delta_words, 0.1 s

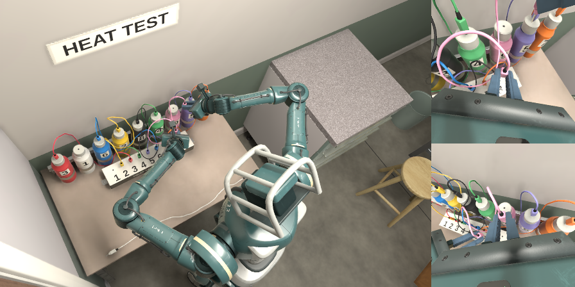R 60 1270 805, -64 68 37, 50 0 86, 13. L 22 1356 713, 0 68 73, 100 2 -2, 13. Base. Camera 1545, 13 89 44, 99 -15 0

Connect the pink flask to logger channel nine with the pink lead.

R left 12 down 15 near 1 tipaway 1 tipleft 1 close 13 L right 30 down 48 tipaway 1 close 13 B500500500
